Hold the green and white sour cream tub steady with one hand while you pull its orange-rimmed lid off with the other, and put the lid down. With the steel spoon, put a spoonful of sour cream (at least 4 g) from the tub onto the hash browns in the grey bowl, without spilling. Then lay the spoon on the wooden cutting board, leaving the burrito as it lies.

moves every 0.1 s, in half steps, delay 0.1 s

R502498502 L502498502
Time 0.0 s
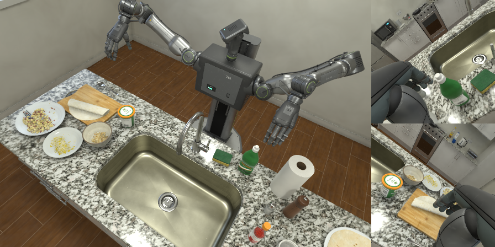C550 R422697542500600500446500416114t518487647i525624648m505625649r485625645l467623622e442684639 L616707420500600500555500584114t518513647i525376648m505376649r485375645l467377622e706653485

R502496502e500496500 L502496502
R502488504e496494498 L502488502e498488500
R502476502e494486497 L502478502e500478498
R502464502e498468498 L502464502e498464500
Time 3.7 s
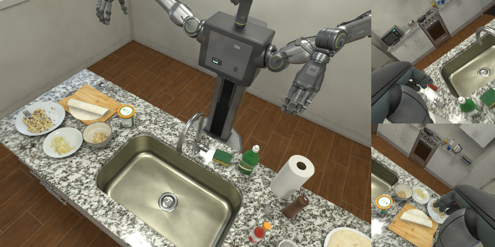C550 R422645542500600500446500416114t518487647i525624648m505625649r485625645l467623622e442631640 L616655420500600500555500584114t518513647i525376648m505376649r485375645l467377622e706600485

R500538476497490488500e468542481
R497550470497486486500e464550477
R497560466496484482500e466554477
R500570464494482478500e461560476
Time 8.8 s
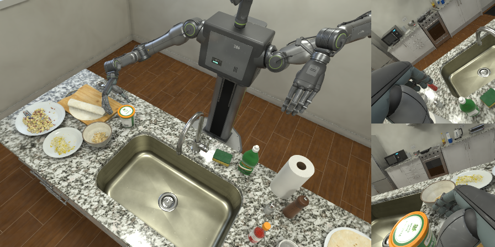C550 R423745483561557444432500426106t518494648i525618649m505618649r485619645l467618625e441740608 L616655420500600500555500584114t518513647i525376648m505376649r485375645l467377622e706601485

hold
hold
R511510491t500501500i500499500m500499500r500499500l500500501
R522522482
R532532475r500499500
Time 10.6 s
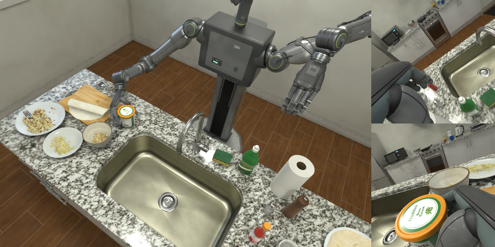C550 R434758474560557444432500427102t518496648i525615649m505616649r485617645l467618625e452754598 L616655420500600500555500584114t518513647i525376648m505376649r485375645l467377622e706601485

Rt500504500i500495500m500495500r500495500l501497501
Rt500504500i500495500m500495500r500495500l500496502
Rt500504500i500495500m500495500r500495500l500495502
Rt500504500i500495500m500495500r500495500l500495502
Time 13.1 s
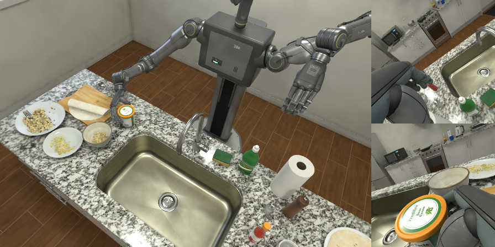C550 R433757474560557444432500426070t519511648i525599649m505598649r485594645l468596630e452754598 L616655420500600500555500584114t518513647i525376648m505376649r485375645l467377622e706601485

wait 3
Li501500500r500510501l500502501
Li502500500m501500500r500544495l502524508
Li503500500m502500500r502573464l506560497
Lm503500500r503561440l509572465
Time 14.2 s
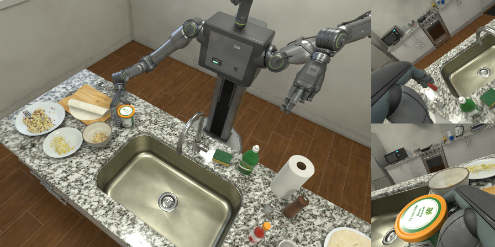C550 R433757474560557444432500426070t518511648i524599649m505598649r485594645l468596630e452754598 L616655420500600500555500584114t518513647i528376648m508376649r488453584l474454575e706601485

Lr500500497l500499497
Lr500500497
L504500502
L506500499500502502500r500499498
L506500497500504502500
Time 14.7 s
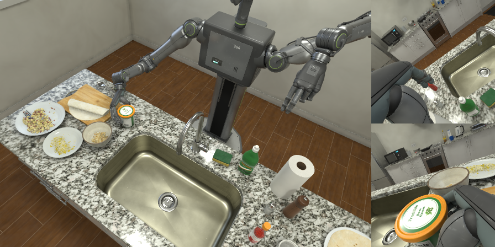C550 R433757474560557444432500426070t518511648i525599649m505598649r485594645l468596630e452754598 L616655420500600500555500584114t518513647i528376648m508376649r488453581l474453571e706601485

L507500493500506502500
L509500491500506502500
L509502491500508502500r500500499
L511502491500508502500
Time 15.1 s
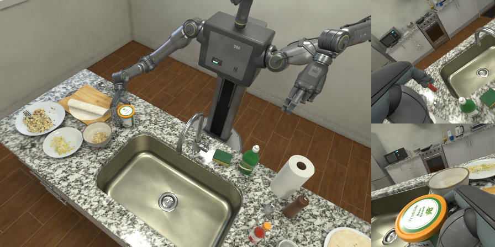C550 R433757474560557444432500426070t518511648i524599649m505598649r485594645l468596630e452754598 L617655419498600500557501582114t518513647i528376648m508376649r488452579l474453571e708605481

L511504489500510502500
L511504487500510502500
L511506485500512502500
L510508483500512504500
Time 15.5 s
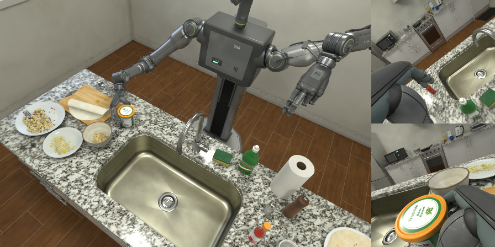C550 R433757474560557444432500426070t518511648i524599649m505598649r485594645l468596630e452754598 L618656416497600501561501579114t518513647i528376648m508376649r488452579l474453571e712612476

L510512481500514504500
L510514479500514504500
L508516479500516504500
Rt499528496r500497499 L506518479500516504500
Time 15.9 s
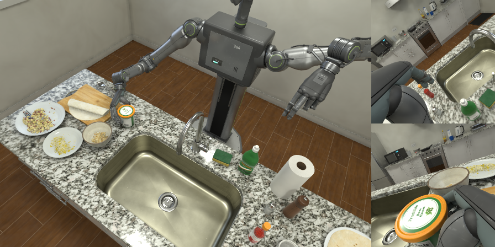C550 R433757474560557444432500426070t518511648i524599649m505598649r485594645l468596630e452754598 L619658412495600501567503574114t518513647i528376648m508376649r488452579l474453571e716623468

L504520480500516504500
L502522480502518504500e501570448
L500524480502518504500e497574444
L496526480500520504500
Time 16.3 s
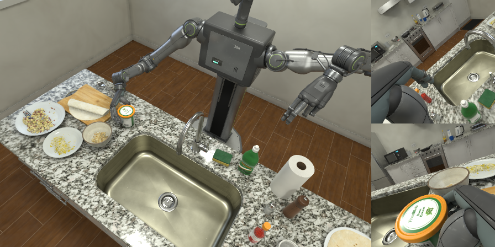C550 R433757474560557444432500427070t517512648i524599649m505599649r485594645l468596630e452754598 L619661408493600503574504567114t518513647i528376648m508376649r488452579l474453571e717635458

L492528479500520504500
L488530481500520504500
L484532481502520504500
L482532482500520502500
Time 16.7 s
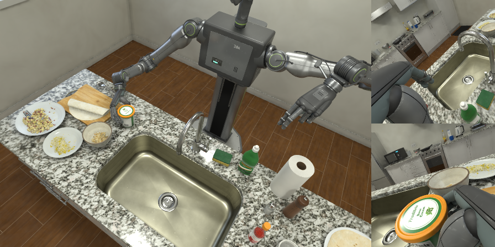C550 R433757474560557444432500427070t517512648i524599649m505599649r485594645l468596630e452754598 L618666404490599504581505558114t518513647i528376648m508376649r488452579l474453571e715648448

L476530484500522504500
L474530484500522504500
L471530487500522504500
L469530489502522502500
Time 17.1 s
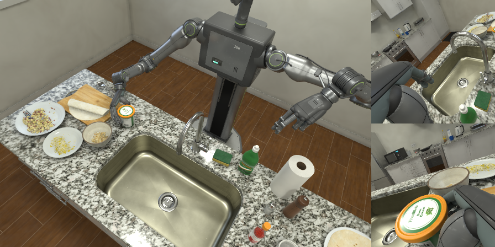C550 R433757474560557444432500427070t517512648i524599649m504599649r485594645l468596630e452754598 L614671400489599506588507547114t518513647i528376648m508376649r488452579l474453571e710662439

Rt501527496 L467530491500520502500
L465528491500520502500
L465526493500520502500
L463524496500518502500
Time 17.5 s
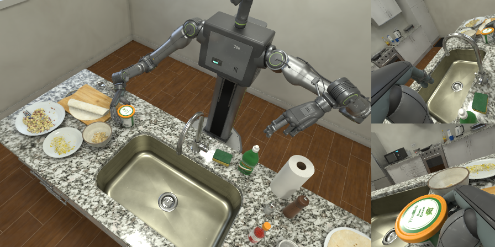C550 R433757474560557444432500426070t517511648i524599649m505598649r485594644l468596630e452754598 L608677398489599509593508536114t518513647i528376648m508376649r488452579l474453571e701675430

L466522497500518502500
L466520499500516502500
L468518501500516502500
L470516503500514502500
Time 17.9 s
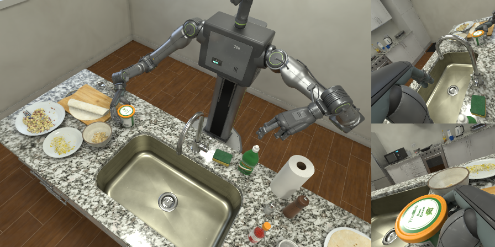C550 R433757474560557444432500427070t517511648i524599649m505598649r485594644l468596630e452754598 L602681397488599510596509526114t518513647i528376648m508376649r488452579l474453571e692684424

L474514503500512502500
L478512502500510500500
L482510504500510500500
L484506504
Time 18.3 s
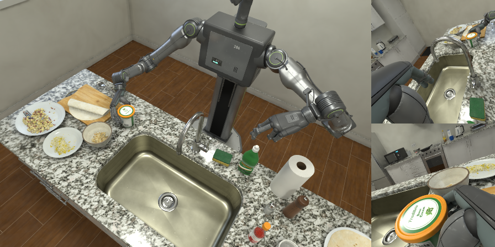C550 R433757474560557444432500427070t517511648i524599649m505598649r485594644l468596630e452754598 L597684397488599511598509518114t518513647i528376648m508376649r488452579l474453571e685689421

L488504503500506502500
hold
hold
hold
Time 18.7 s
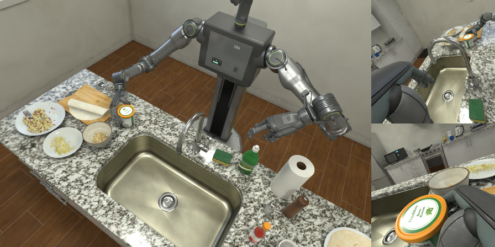C550 R433757474560557444432500427070t517511648i524599649m505598649r485594644l468596630e452754598 L595685397488599512598510514114t518513647i528376648m508376649r488452579l474453571e682692419

Rt502528497
hold
L500498504
L501496506
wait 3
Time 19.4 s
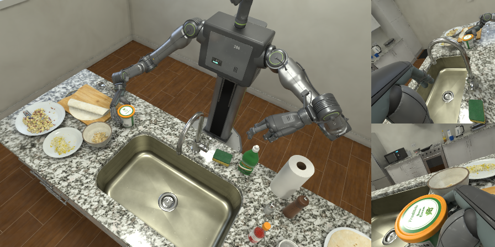C550 R433757474560557444432500426070t518511648i524599649m505598649r485594644l468596630e452754598 L595685398488599512598510514114t518513647i528376648m508376649r488452579l474453571e682692419

R502472498 L478486502505500508500
R507446491 L452474501510500515500
R521426466 L422460500514498523500
R535422442 L403452499519496526500
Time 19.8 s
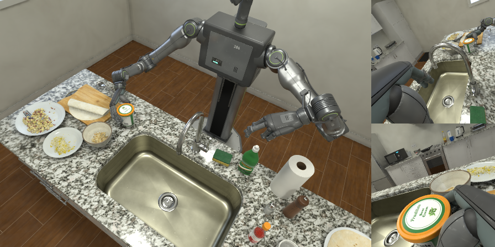C550 R434753472560557444432500427069t518512648i524599649m504599649r485594644l468596630e450753598 L590682398483597516598515515114t518513647i528376648m508376649r488452579l474453571e679692418

R547424421 L394444500523494528500
R553426408 L389440499525492526500
R557428404 L387438499524488520500
R557428404 L387438497523484514500
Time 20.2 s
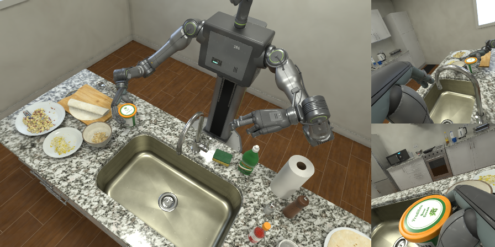C550 R442741459560557444432500427068t518512648i524597649m505598649r485595644l468596630e450753583 L571673397468591528594527521114t518513647i528376648m508376649r488452579l474453571e663696413

R557430406 L385438497521478506500
R557430406 L383442499520474500500
R557430404 L378450504520474494500
R557428404 L374460506519476490500
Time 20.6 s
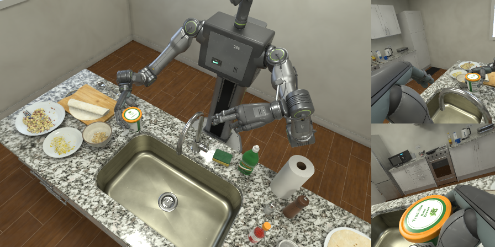C550 R451729442560557444432500426068t518512648i524597649m505598649r485595644l468596630e454752560 L550663397462586535590525536114t518513647i528376648m508376649r488452579l474453571e640694409

R557428404 L370472511517480488500
R557430404 L371484515513484491500
R557430404 L371496515511488491500
R559428404 L371506513509488493500
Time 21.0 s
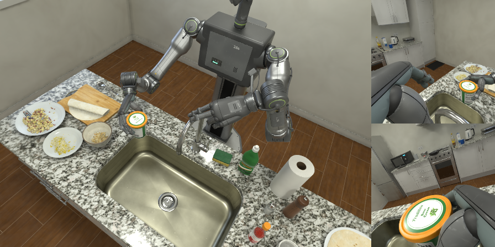C550 R460718425561557444432500426068t518512648i524597649m505598649r485595644l468596630e461747538 L528659398463584540587515547114t518513647i528376648m508376649r488452579l474453571e614689409

R559428406 L370514507509486493500
R559430406 L371522500507484493500
R555432408 L375530492505478491500
R552434415 L378538484503474490500
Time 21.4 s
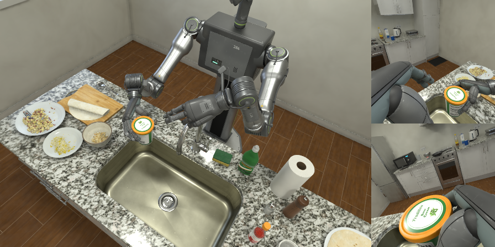C550 R470707408561557445433500426068t518512648i524597649m505598649r485595644l468596630e468738520 L506661399464583543583508555114t518513647i528376648m508376649r488452579l474453571e593687415

R543444429 L385544479499470488500
R535456446 L395548478497470488500
R521474470 L416544480495472488500
L436536484495476490500
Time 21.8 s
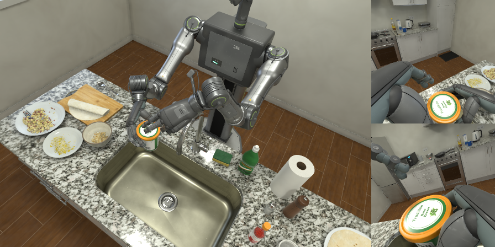C550 R477698395560557445433500426068t518512648i524597649m505598649r485595644l468596630e475728507 L486669395464585538574501567114t518513647i528376648m508376649r488452579l474453571e577685423

L463522492
hold
hold
hold
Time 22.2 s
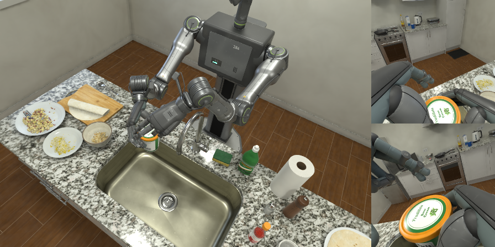C550 R477698394560557444432500426068t518512648i524597649m505598649r485595644l468596630e476727505 L479673394464587534568500573114t518513647i528376648m508376649r488452579l474453571e570684428

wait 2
L502498502
hold
R502494504
hold
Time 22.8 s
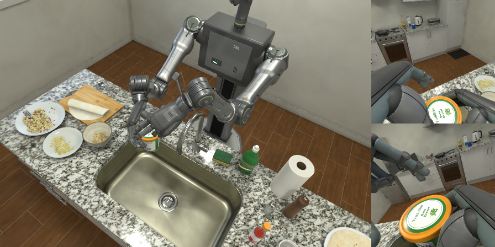C550 R477698394560557444432500427068t518512648i524597649m505598649r485595644l468596630e476727505 L479673393463587534568500573114t518513647i528376648m508376649r488452579l474453571e570685428

hold
L497518508
L489538513
L489550515
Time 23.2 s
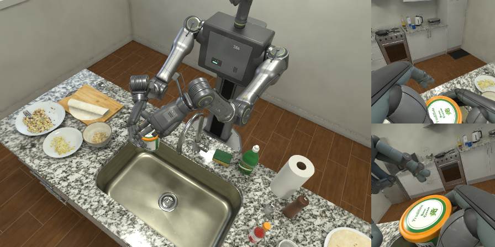C550 R478697394560557444432500427068t518512648i524597649m505598649r485595644l468596630e476727505 L479674393463587533568501573114t518513647i528376648m508376649r488452579l474453571e570685428

L491548513
L497542508
L500538504
L502524504
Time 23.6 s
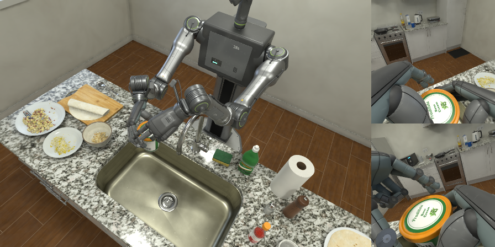C550 R477697394560557444432500427068t518512648i524597649m505598649r485595644l468595630e476727505 L477683395464587534568500573114t518513647i528376648m508376649r488452579l474453571e569692430

hold
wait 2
Lt500498501i500504501m500502500
Lt500495501i500508501m500505500
Lt500492501i500510500m500508500
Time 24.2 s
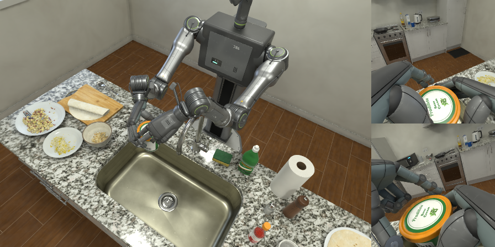C550 R478697394560557444432500427068t518512648i524597649m505598649r485595644l468596630e476727505 L477685395463587534568500573114t518513647i528377649m508376649r488452579l474453571e570695430

Lt500490501i500510500m500510500
Lt500490500i500504500m500511500
Lt500499501m500505500
Lt500507498m500505500
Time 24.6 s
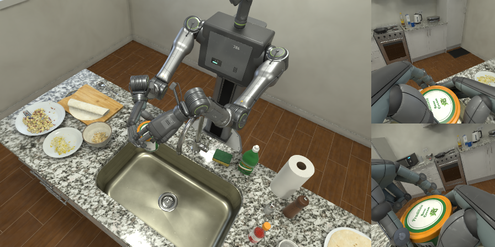C550 R477697394560557444432500427068t518512648i524597649m505598649r485595644l468596630e476727505 L477685395464587534568500573098t518504649i528388649m508388649r488452579l474453571e570695430

Lt500503500i500503500l501500499
Lt500485503i499510501m500509500r500499497l501500497
Lt501469504i499516501m500514499r500500496
Lt501470502i499516500m500514498l501500497
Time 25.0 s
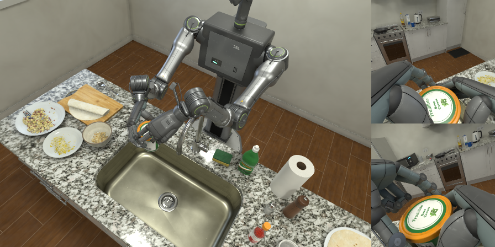C550 R478697394560557444432500426068t517512648i524597649m505598649r485595644l468596630e476727505 L477685395463587534568500573094t518503650i528390649m508392649r488452578l475453570e570695430

Lt501470501i499519500m500515498r500500497l501499497
Li499520500m500515498r500500497l501499497
Lr500500497l500500497
Li498520500m500513498r500499497l500500497
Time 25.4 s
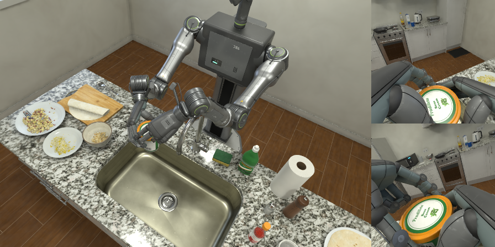C550 R478697394560557444432499426068t517512648i524597649m505598649r485595644l468596630e476727505 L477686395464587534568500573087t518498650i529391649m507396649r488452573l475452566e570695430

R502498502502500500500 Lr500499497
Lr500499497l500499497
hold
Lr499499498l500499498
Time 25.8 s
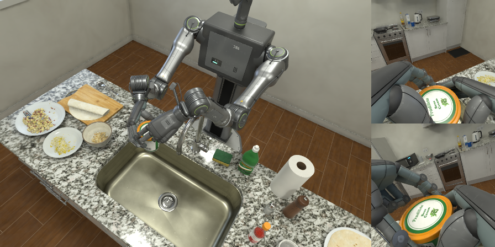C550 R478697394560557444432500427068t517512648i524597649m505598649r485595644l468596630e476727505 L477686395464587534568500573087t518499650i529391649m507397649r489452569l475452562e570695430

hold
R500496504
L504494504m501512498r500498499l500499499
Ri500488499m500491498r501497500
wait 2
R502498502 L504488502
L504480502
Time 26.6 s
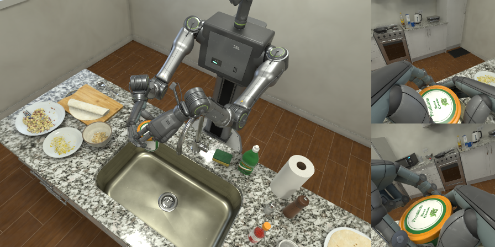C550 R477697394560557444432500427068t517511648i525597649m505598649r485596645l468596630e476727505 L477685395464587534568500573087t518498650i529391649m507396649r488449567l474450560e570695430

L504472504
L502464504
L502454504
L502454504
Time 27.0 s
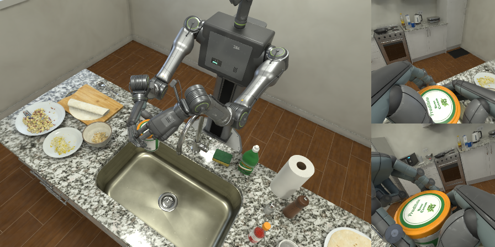C550 R477697394560558444432500427068t517511648i525596649m505598649r485596645l468596630e476727505 L477681395463587534568500573086t517498650i529391649m507398649r488449567l474450560e569693430

L504466504i497521499m501508499r500499499
hold
hold
hold
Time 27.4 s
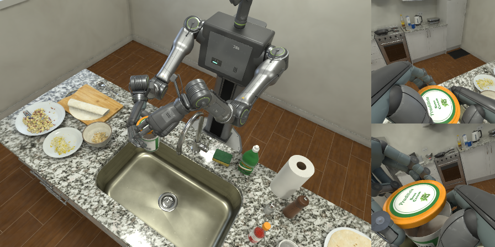C550 R477697394560557444432500427068t517512648i524597649m505598649r485596645l468596630e476727505 L477676395463587534568500573085t517498650i529391649m507400648r488448566l474450560e569688429

Lt504472500i497521500
hold
hold
hold
L502500502
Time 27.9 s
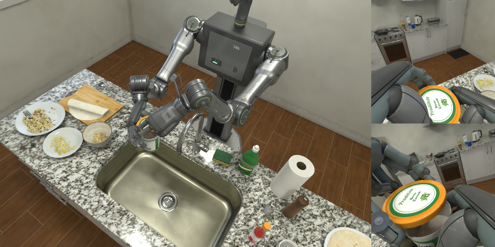C550 R477697394560557445432500427068t517512648i524597649m505598649r485596645l468596630e476727505 L477676395463587534568500573084t518498650i529391649m507400648r488448566l474450560e569688429

hold
hold
hold
hold
R491510529 L527498487
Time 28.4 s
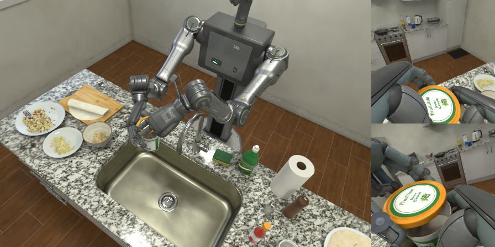C550 R477697394560557445432500427068t517512648i524597649m505598649r485596645l468596630e476727505 L477677395463587534568500573084t518498650i529391649m507400648r488448566l474450560e569688429

R477524556 L553500471502502500500
R460542584 L584502450504504500500
R453550599498500500500 L601502440504506500500
R446560608 L612504433504506502500
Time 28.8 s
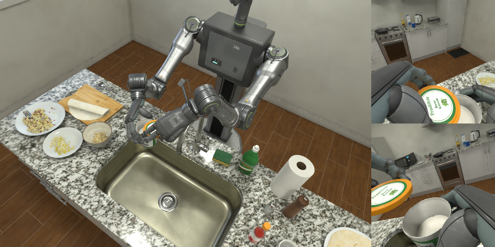C550 R473702404560557444432500427068t517512648i524597649m505598649r485596645l468596630e473732511 L486677389464587535569499572084t518498650i529391649m507401648r488448566l474450560e574689426

R444566610 L616502430504506502500
R440568610t503528496 L620502432504504502500
R440568608 L620500436502504504500
R440570608 L623498440t502473501i497522500m501506500
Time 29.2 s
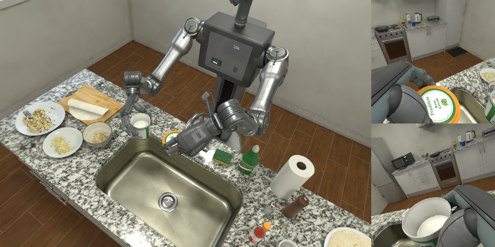C550 R463714422560557443432499427068t518512648i524597649m505598649r485596645l468595630e465743529 L505678377464585538571499570084t518498650i529391649m507401648r488448566l474450560e589689417

R440570608 L625496444501504506500
R440568608 L628494449499502506500
R440568608 L630494453499500506500
R442568608 L633494459496498504500
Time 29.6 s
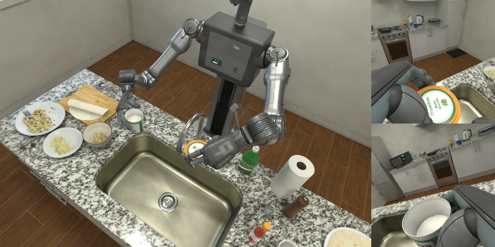C550 R453726440560557444432499427068t518512648i524597649m505598649r485596645l468595630e456751551 L526678367462584538572501569085t518498650i528391649m507400649r488448566l474450560e607690411

R442568608 L633496463496496504500
R442568606 L633502467494492503500
R442568606502500500500 L634508471496490502500
R444568602 L634516473498488500500
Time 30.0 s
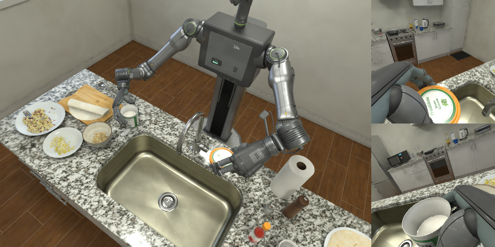C550 R443738458560557444432499427068t519512648i524597649m505598649r485595645l468595630e451753576 L549678360459584535570505571085t518498650i528391649m507400649r488448566l474450560e626691408

R447566594 L632524475500486498500
R461560570t501527496 L630530477502486496500
R476556545 L630536477506484495500
R490548521 L629540479507484493500
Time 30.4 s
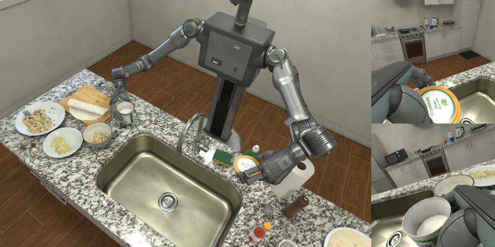C550 R434750472560557444432500427068t518512648i524597649m505598649r485596645l468595630e448751596 L571682355457585531564504577085t518498650i528391649m507400649r488448566l474450560e647693409

R497540508 L629544479509484493500
R500526504 L629544481509484493500
L629544483511486493500
L629542487511486493500
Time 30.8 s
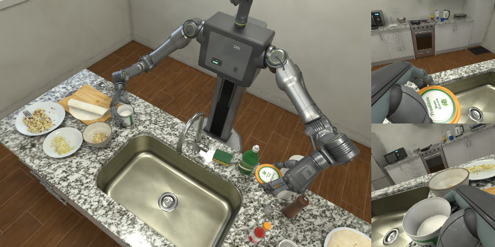C550 R434757474560557444432500427068t518512648i524597649m505598649r485596645l468595630e451753599 L593690351457585531556498583085t518498650i528391649m507400649r488448566l474450560e665694413

L630540489511486493500t501473501
L628540492511486493500
L628538496512486495500
Rt500527496 L628538498512486495500
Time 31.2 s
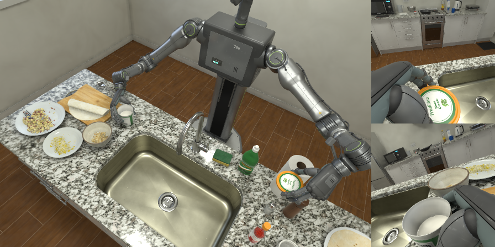C550 R434757474560557444432500427068t519512648i524597649m505598649r485595645l468595630e451754599 L615697348457584534549490587085t517498650i528391649m507400649r488448566l474450560e680693419

L631536501510486495500
L631536503508488495500
R500498502 L631536505506488495500
L629540507504490496500
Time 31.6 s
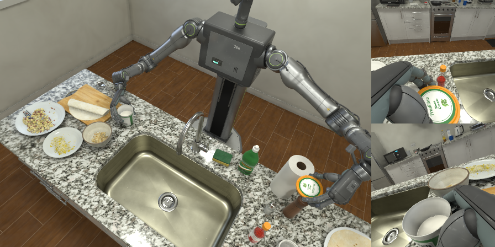C550 R434757474560558444432500427068t518512648i524597649m505598649r485596645l468595630e451754599 L637704348457583535542484589085t517498650i528391649m507400649r488448566l474450560e693690425

L626544510502490496500
L620554510498492496500
L612566513494494497500
L602582514489496495500
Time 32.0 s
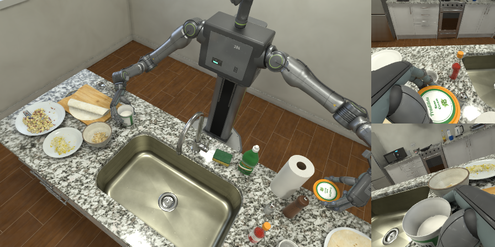C550 R434757474560558444432500427068t518512648i524597649m505598649r485596645l468595630e451754598 L658713348456584533536483592085t517498650i528391649m507400649r488448566l474450560e704687433

L590594515487498495500
L574604517485500493500
L558614520483502494500
L543620524481504494500
